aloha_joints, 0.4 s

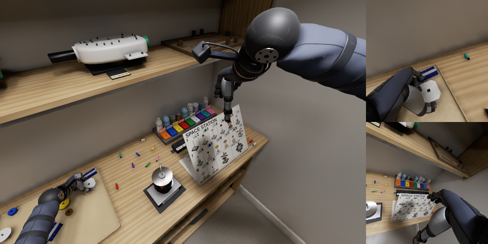R joints 106 42 -76 117 -104 97 -108, 493 -129 528, 0 0 -100, 100 0 0, 96, tips 15 -12 123, 21 106 124, 4 106 125, -13 107 122, -28 104 102. L joints 3 28 8 71 34 -37 28, 531 471 22, 26 -31 -91, -77 -63 0, 32, tips 15 -14 124, 15 -79 125, 6 -44 72, -10 -40 64, -21 -39 57. Torso joints 874. Base. Head -2 41. Camera 135 -3 775, 76 -3 -65, -3 -100 0
[0.048, 0.490, 0.146, 1.240, 0.586, -0.642, 0.487, 0.34, 0.015, -0.014, 0.124, 0.015, -0.079, 0.125, 0.006, -0.044, 0.072, -0.010, -0.040, 0.064, -0.021, -0.039, 0.057, 1.845, 0.735, -1.321, 2.043, -1.817, 1.689, -1.882, 1.00, 0.015, -0.012, 0.123, 0.021, 0.106, 0.124, 0.004, 0.106, 0.125, -0.013, 0.107, 0.122, -0.028, 0.104, 0.102, 0.874, 0.000, 0.000, 0.000, -0.034, 0.710]

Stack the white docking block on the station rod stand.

[0.024, 0.503, 0.165, 1.333, 0.570, -0.712, 0.523, 0.18, 0.015, -0.027, 0.123, 0.016, -0.067, 0.124, 0.006, -0.044, 0.067, -0.010, -0.040, 0.059, -0.020, -0.039, 0.054, 1.845, 0.735, -1.320, 2.045, -1.817, 1.689, -1.881, 1.00, 0.015, -0.012, 0.123, 0.021, 0.106, 0.124, 0.004, 0.106, 0.125, -0.013, 0.107, 0.122, -0.028, 0.104, 0.102, 0.875, 0.000, 0.000, 0.000, -0.034, 0.710]
